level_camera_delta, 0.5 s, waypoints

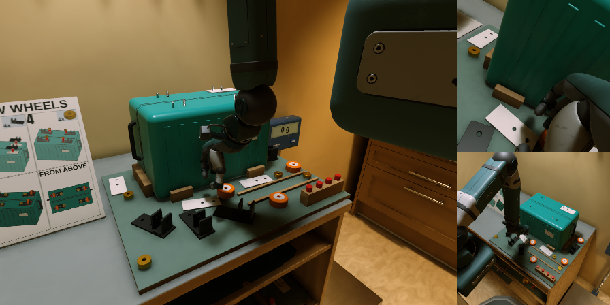R -44 315 526, -17 97 -14, -39 7 92, 28, tips 16 17 112, 16 76 112, 6 44 74. Base. Camera 399, 0 41 91, 100 -1 0

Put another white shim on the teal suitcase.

R505502524504522519505t499497497i500503497m500500501 B500500500
